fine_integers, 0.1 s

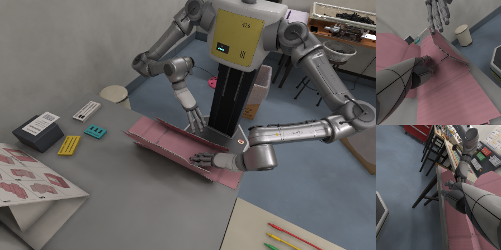R 452 -26 850, -1 -6 -100, 34 94 -6, 39, tips 30 104 101, 29 155 104, 4 164 111, -30 151 110. L 587 214 780, 3 -5 -100, -17 98 -5, 40, tips 31 -105 98, 30 -155 104, 5 -168 107, -19 -157 105. Base. Camera 1006 287 1484, -59 -33 -74, -54 84 6
45212,-2649,84962,-5429,-30923,964,3897,3039,10449,10130,2872,15486,10434,350,16446,11123,-3040,15069,10990,58673,21352,77996,-2604,31054,-795,3985,3083,-10548,9840,2957,-15487,10428,516,-16819,10714,-1874,-15692,10531,0,0,0

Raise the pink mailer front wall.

43713,-4865,85297,-5317,-31052,-624,3928,2980,10419,10165,2873,15433,10456,418,16486,11082,-3040,14869,11190,58275,21812,76606,-2581,31301,618,2491,2983,-10148,10340,2990,-15231,10661,516,-14619,12714,-1875,-15322,10895,-19,-4,6
